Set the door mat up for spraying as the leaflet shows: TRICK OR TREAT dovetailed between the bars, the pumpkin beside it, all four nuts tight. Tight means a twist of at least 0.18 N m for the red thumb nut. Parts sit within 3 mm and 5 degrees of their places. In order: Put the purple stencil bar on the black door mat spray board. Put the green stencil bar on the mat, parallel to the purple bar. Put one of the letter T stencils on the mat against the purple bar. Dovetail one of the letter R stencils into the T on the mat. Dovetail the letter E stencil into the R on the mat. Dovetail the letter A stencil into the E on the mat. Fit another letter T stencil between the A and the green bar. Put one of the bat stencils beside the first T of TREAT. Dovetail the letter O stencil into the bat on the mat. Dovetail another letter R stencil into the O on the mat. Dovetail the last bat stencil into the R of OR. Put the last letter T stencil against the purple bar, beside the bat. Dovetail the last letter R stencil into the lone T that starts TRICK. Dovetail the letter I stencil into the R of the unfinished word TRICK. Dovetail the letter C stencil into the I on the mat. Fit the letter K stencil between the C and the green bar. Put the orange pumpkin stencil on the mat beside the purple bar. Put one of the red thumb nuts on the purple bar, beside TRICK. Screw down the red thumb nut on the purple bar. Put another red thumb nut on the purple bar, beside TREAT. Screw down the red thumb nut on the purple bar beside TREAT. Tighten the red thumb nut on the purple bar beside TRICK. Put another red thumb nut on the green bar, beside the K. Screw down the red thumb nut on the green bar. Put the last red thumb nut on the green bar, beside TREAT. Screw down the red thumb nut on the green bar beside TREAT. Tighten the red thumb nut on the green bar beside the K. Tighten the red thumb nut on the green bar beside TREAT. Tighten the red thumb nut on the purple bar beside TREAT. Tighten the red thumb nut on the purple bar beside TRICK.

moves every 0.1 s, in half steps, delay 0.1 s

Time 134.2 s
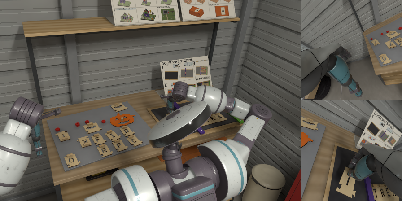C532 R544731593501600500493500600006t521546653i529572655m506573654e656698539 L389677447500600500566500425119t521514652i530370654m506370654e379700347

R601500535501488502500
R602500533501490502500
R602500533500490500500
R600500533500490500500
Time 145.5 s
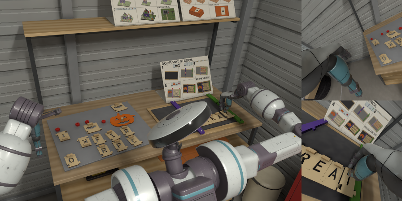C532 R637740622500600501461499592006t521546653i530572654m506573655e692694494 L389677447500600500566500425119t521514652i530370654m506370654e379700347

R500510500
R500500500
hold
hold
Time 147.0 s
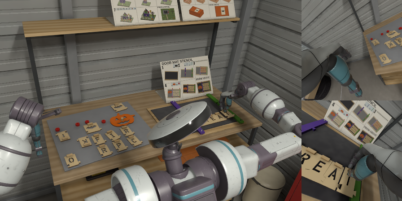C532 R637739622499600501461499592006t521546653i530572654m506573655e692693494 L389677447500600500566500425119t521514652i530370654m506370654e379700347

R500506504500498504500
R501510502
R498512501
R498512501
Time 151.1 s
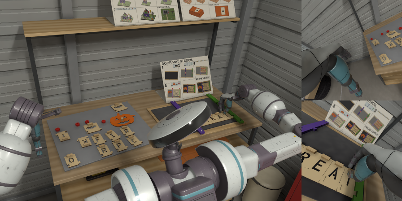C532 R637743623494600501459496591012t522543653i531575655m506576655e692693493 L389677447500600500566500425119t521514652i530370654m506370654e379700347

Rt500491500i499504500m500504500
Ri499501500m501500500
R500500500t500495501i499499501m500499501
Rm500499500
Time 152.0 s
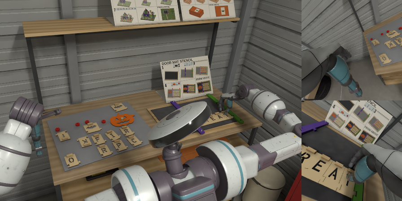C532 R637742623494600501459496591024t521534654i530578655m506579655e692693493 L389677447500600500566500425119t521514652i530370654m506370654e379700347

R458458497500498500500i500501500
R431466495
R407484494499498498500
R397498493499498498500
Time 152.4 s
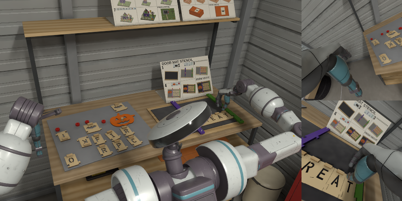C532 R629734622494600502459496591023t522536654i530579655m506579655e691694496 L389677447500600500566500425119t521514652i530370654m506370654e379700347

R394502492499496498500
R396500491
R393500490500496500500
R393500490
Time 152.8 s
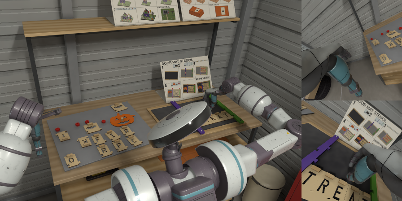C532 R606734621495600501457497590023t522536654i530580655m506579655e686696505 L389677447500600500566500425119t521514652i530370654m506370654e379700347

R394500492502498499500
R394502492501498497500e462508553
R394500492499496498500
R394498492
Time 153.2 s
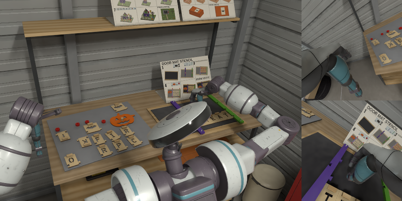C532 R583734619496600501455498589023t522536654i530580655m506579655e678699516 L389677447500600500566500425119t521514652i530370654m506370654e379700347

R395502489500496500500
R395502489
R394500492500498500500e438506559
R394500492499498498500e435502559
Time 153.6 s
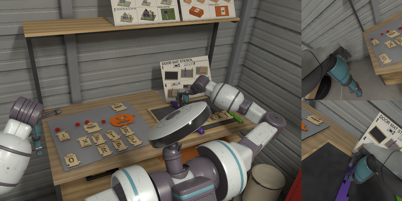C532 R560734617497600500453498588023t522536654i530580655m506579655e667702529 L389677447500600500566500425119t521514652i530370654m506370654e379700347

R394500492502496499500
R394500492502496499500
R394500492
R394500492500498500500
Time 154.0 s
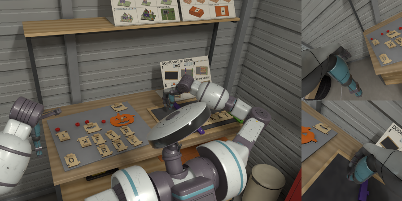C532 R537734615498600500451499587023t522536654i530580655m506579655e652703541 L389677447500600500566500425119t521514652i530370654m506370654e379700347

R394500495499496498500e416502547
R394500499e412498544
R394498504502496499500e410498541
R396502510e408500537
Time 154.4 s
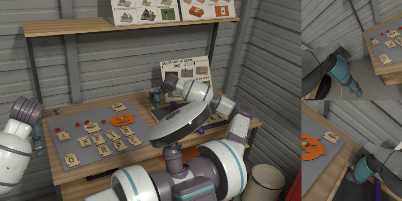C532 R514734615499600499449500586023t522536654i530580655m506579655e633703552 L389677447500600500566500425119t521514652i530370654m506370654e379700347

R397498519e403498533
R397500523500498500500e403496529
R398498529
R400500535503498501500
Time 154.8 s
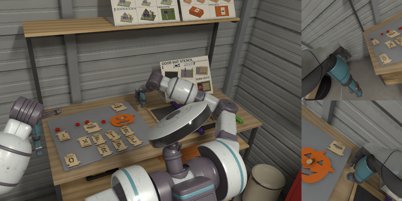C532 R492734618499600499448501585023t522536654i530580655m506580655e612703559 L389677447500600500566500425119t521514652i530370654m506370654e379700347

R400498540503498501500
R404498542
R406498546503498501500e391488506
R408500545e392486500
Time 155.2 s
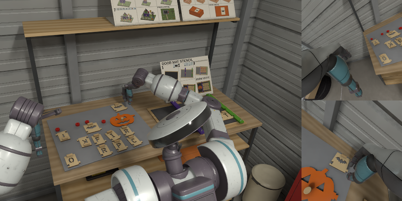C532 R470734626500600498447501584023t522536654i530580655m506580655e589702563 L389677447500600500566500425119t521514652i530370654m506370654e379700347

R413504542503498501500e398488494
R437518531
R467526518
R491524508
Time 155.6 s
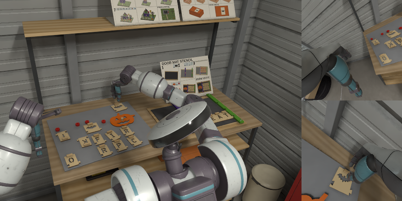C532 R452735635501600498445502584023t522536654i530580655m506580655e567700562 L389677447500600500566500425119t521514652i530370654m506370654e379700347

R502512503
hold
hold
hold
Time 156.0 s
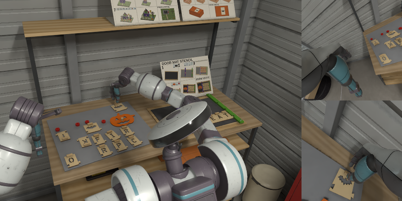C532 R451738636500600500445500584023t522536654i530580655m506580655e566702562 L389677447500600500566500425119t521514652i530370654m506370654e379700347

R500510500
R502518499502500499500
R502528499
R502530499
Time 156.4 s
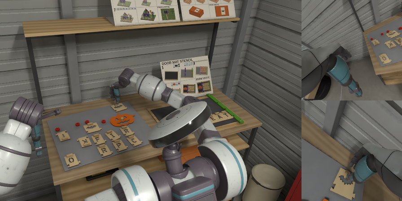C532 R451740636500600500445500584023t522536654i530580655m506580655e566703562 L389677447500600500566500425119t521514652i530370654m506370654e379700347

R502528499
R500520500
R500512500
hold
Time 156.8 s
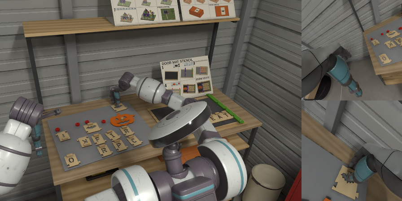C532 R451745635500600500445500584023t521536654i530580655m506580655e567706562 L389677447500600500566500425119t521514652i530370654m506370654e379700347

Rt500503500i500498500m500498500
Rt500506500i500495500m500495500
Ri500494500m500495500
Rt500507500i500494500m500495500
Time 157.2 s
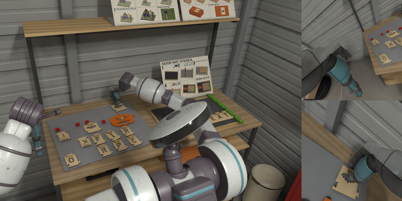C532 R451745635500600500445500584020t521537654i530578655m506578655e567706562 L389677447500600500566500425119t521514652i530370654m506370654e379700347

Rt500507500i500497500m500499500
Rt500508499i500500499
Rt500508499
Rt500508499
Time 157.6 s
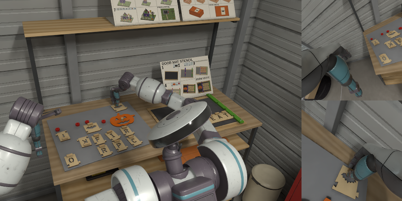C532 R451745635500600500445500584012t521543654i530575655m506575655e567706562 L389677447500600500566500425119t521514652i530370654m506370654e379700347

Rt500503499m500499499
Rt501510496i500493498m500495498
Rt502519493i500487496m500492497
Rt503526489i499483494m501490496
R499504503
R498490501
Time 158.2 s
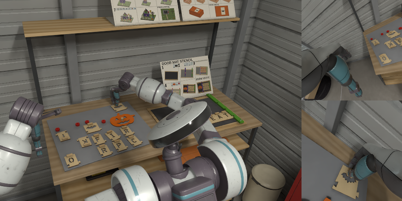C532 R451746635501600500445500584006t521547653i529573654m506574654e567706562 L389677447500600500566500425119t521514652i530370654m506370654e379700347

R500472500t503525490e501480502
R506446499e507468503
R516430492e514466503
R540436480500502500500e541476505
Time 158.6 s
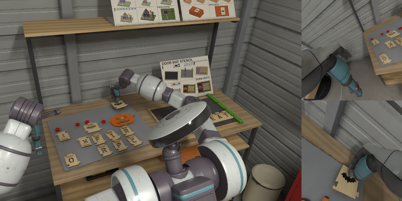C532 R452738635500600500445500584006t521547653i529573654m506574654e567702562 L389677447500600500566500425119t521514652i530370654m506370654e379700347

R564456470e574486506
R586482464500502500500e599498505
R594494459
R598502457497504499500
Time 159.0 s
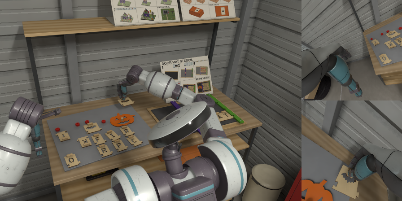C532 R466730628500600502447498585006t521547653i529573654m506574654e582699563 L389677447500600500566500425119t521514652i530370654m506370654e379700347

R598500457
R598502461e599504486
R601502466497502499500e601500481
R604500474e600498476
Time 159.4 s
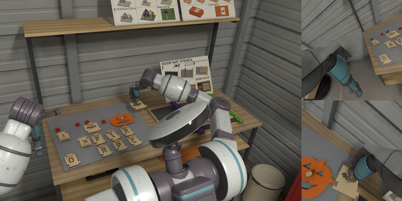C532 R487730619500600502448498586006t521547653i529573654m506574654e605701561 L389677447500600500566500425119t521514652i530370654m506370654e379700347

R605500480497502499500
R605502487496504498500
R605502492496506498500
R605502499
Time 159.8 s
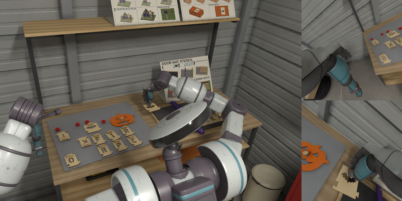C532 R510730615500600501451499587006t521547653i529573654m506574654e626702555 L389677447500600500566500425119t521514652i530370654m506370654e379700347

R606502505499504498500e583496459
R607500510500504500500e579492456
R606500513498504501500e578494455
R604502514497504499500e571496454
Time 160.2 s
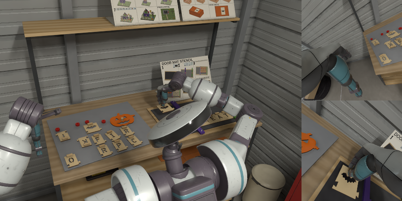C532 R533730616500600501453499588006t521547653i529573654m506574654e645701546 L389677447500600500566500425119t521514652i530370654m506370654e379700347

R604502514e565494453
R604498514500504500500
R605502511
R603498512500504500500
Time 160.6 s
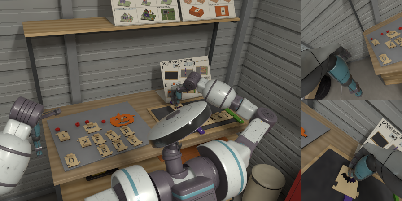C532 R556730619500600501456499590006t521547653i529573654m506574654e660700535 L389677447500600500566500425119t521514652i530370654m506370654e379700347

R600502514497504499500
R587518512497504499500
R569532509500504500500
R541538505
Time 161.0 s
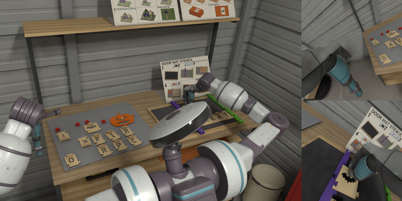C532 R576732622500600500458500591006t521547653i529573654m506574654e671700525 L389677447500600500566500425119t521514652i530370654m506370654e379700347

R515534502
R502520499
R500506500
hold
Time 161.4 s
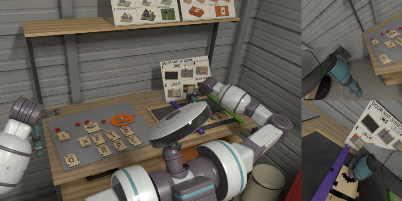C532 R580738622500600500459500591006t521547653i529573654m506574654e674701521 L389677447500600500566500425119t521514652i530370654m506370654e379700347

R500500500
hold
R500502496
R502506492502498499500
R504506491
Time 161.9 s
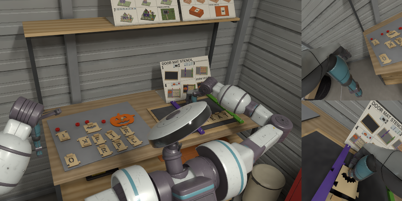C532 R580738621500600500459500591006t521547653i529573654m506574654e674701521 L389677447500600500566500425119t521514652i530370654m506370654e379700347

R503508493
R502510499
R501512502
R500512500t503524491m500491496
